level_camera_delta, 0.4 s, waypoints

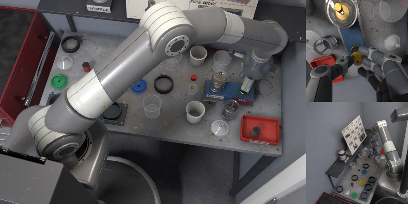R 345 1072 620, 4 100 5, 46 -6 89, 20, tips 0 -20 175, 30 12 176, 0 23 179, -30 13 176. Base. Camera 1199, -1 90 45, 100 1 0

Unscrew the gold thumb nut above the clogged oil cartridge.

R503500499500402500486t500506497i500500500m500489497r500499500 B500500500
